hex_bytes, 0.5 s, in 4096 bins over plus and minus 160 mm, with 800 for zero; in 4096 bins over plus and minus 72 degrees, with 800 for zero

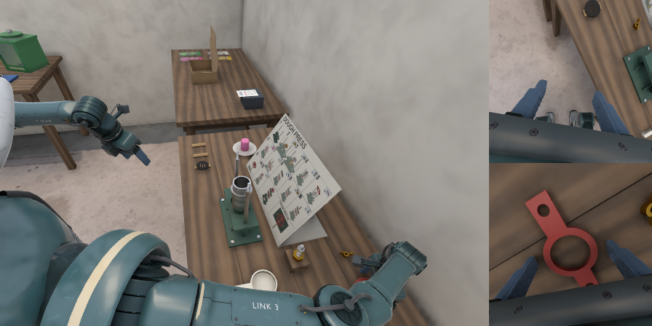R 413 727 267, 0 100 2, 6 -2 100, 104. L -316 508 568, 21 94 28, 90 -7 -42, 70. Base. Camera 749, 4 67 74, 100 -5 0

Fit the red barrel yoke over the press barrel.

8057F98578008008006B08008008008008008005CD800800800
